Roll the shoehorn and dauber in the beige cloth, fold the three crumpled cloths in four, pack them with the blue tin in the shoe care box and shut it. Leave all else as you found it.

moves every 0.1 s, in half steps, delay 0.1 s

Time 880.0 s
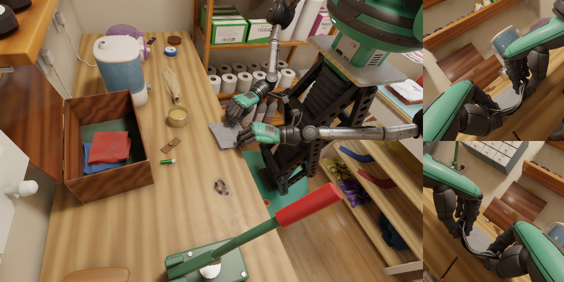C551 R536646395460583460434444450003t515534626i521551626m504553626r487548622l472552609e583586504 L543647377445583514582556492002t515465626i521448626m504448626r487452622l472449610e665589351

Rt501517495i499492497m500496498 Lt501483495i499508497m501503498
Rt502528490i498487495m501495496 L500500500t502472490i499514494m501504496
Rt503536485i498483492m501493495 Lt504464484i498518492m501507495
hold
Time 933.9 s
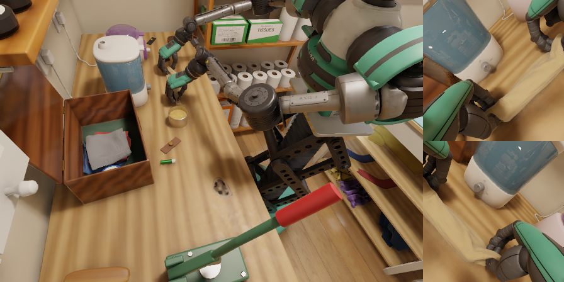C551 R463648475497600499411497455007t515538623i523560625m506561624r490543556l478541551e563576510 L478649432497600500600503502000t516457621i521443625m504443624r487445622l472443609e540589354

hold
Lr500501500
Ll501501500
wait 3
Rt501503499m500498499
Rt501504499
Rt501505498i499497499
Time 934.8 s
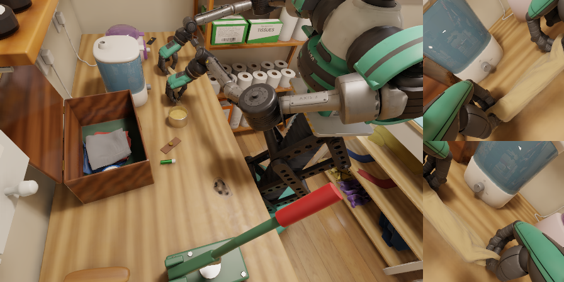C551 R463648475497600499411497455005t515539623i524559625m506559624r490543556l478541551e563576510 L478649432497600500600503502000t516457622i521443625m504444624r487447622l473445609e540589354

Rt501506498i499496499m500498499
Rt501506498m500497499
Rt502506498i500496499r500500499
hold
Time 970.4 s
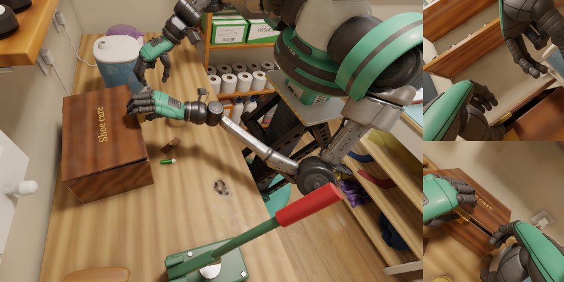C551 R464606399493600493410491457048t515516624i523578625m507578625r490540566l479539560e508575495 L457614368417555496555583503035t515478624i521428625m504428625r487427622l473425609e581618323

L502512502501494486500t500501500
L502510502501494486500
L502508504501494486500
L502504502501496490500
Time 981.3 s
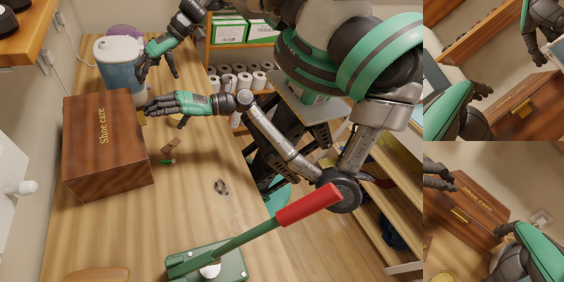C551 R468604400493600493410491457096t515488623i524606624m507606626r490540566l479539560e509574497 L479608360432573491572569510096t515512623i522394624m504394625r487393622l472397603e591614311

L511490491
R500500500 L504498498500500498500
hold
L500500500
B499500500
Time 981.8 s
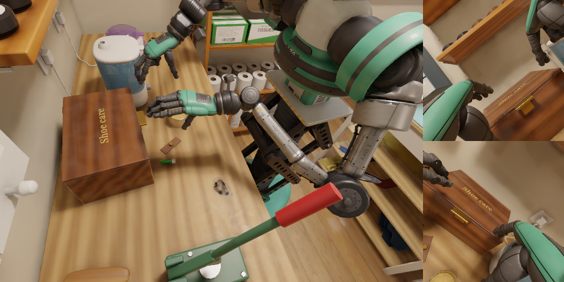C551 R468604400493600493410491457096t515488623i524606624m507606626r490540566l479539560e509574497 L481607359434574491574567509096t515512623i522394624m504394625r487393622l472397603e592613310

B491502498
B477505494
B461508489
B449510487
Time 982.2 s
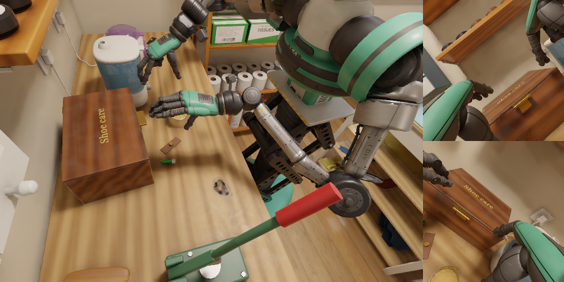C551 R474605402494600494409492458096t515488623i524606624m507606626r490540566l479539560e518574499 L486608361434575492574566508096t515512623i522394624m504394625r487393622l472397603e598613311

B444512486
B447511487
B457509488
B472506492
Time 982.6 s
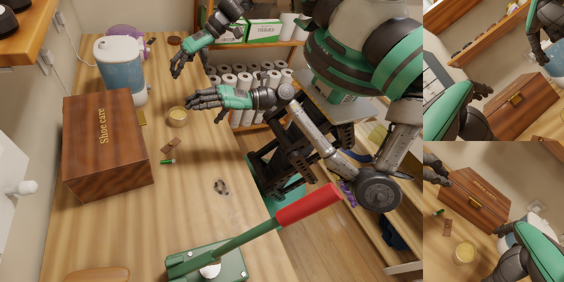C551 R498604410492599493408490462096t515488623i524606624m507606626r490540566l479539560e543574504 L509606368433574495574567506096t515512623i522394624m504394625r487393622l472397603e616613313

hold
hold
hold
hold
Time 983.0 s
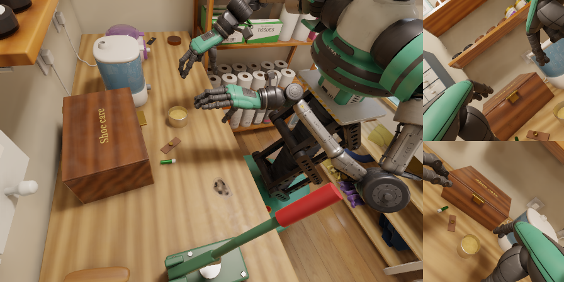C551 R499605410493600494408491462096t515488623i524606624m507606626r490540566l479539560e546574505 L510608369433574495574567505096t515512623i522394624m504394625r487393622l472397603e618613313

hold
hold
hold
hold
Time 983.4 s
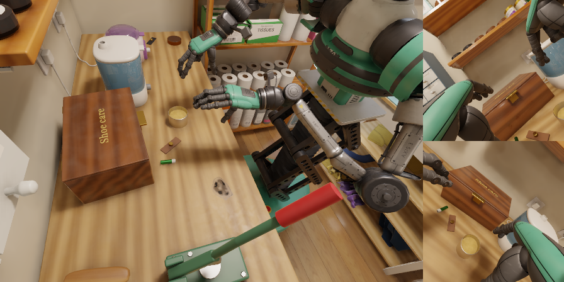C551 R500604410493600494408491462096t515488623i524606624m507606626r490540566l479539560e546574505 L511607369433574495574567505096t515512623i522394624m504394625r487393622l472397603e618613313

hold
hold
hold
hold
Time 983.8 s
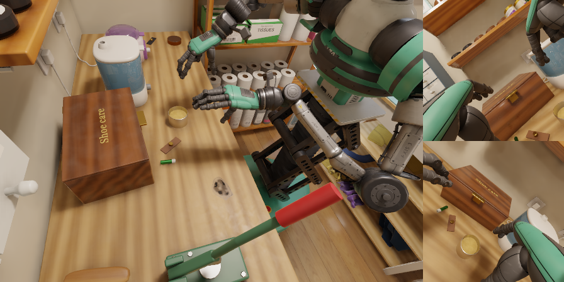C551 R499604410493600494408491462096t515488623i524606624m507606626r490540566l479539560e546574505 L510607369433574495574567505096t515512623i522394624m504394625r487393622l472397603e618613313

hold
hold
hold
hold
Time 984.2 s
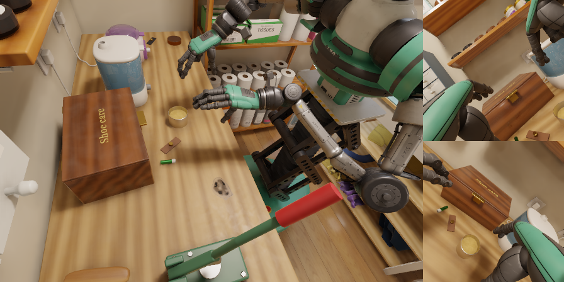C551 R500604410493600494408491462096t515488623i524606624m507606626r490540566l479539560e546574505 L510607369433574495574567505096t515512623i522394624m504394625r487393622l472397603e618613313

hold
hold
hold
hold
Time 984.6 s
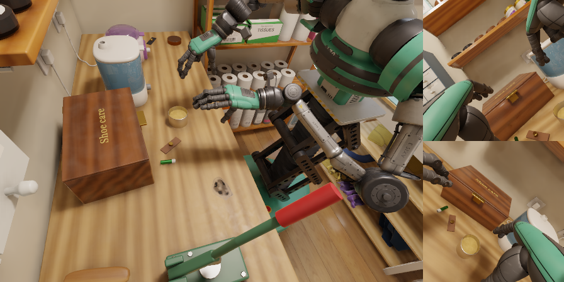C551 R500604410493600494408491462096t515488623i524606624m507606626r490540566l479539560e546574505 L510607369433574495574567505096t515512623i522394624m504394625r487393622l472397603e618613313

hold
hold
hold
hold
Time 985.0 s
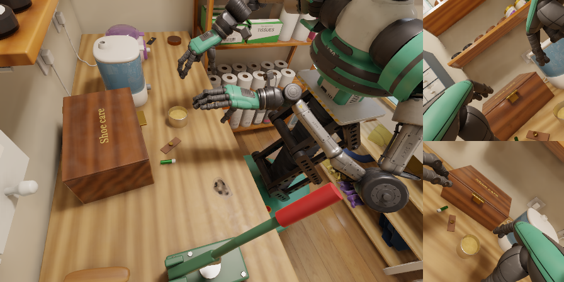C551 R500604410493600494408491462096t515488623i524606624m507606626r490540566l479539560e546574505 L510607369433574495574567505096t515512623i522394624m504394625r487393622l472397603e618613313

done
